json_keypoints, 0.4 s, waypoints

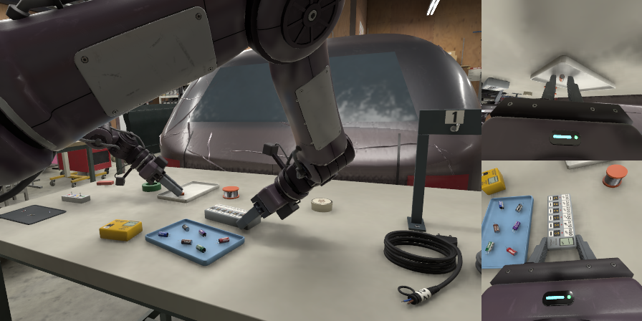R 585 -283 19, 19 72 -67, 97 -25 0, 55. L 727 4 21, 35 -61 -71, 87 50 -1, 22. Camera -19 -510 275, 91 37 -19, 37 -93 -3
{"right": {"points": [562.1, -368.9, 99.6, 549.1, -273.1, 19.2, 621.3, -292.2, 19.5]}, "left": {"points": [684.8, 78.2, 105.8, 744.7, 14.9, 20.7, 708.3, -6.0, 20.9]}}

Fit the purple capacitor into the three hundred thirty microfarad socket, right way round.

{"right": {"points": [562.3, -369.0, 98.6, 553.9, -274.5, 18.3, 616.4, -291.0, 18.4]}, "left": {"points": [673.9, 67.8, 138.5, 735.8, 5.5, 53.6, 696.0, -17.4, 53.8]}}
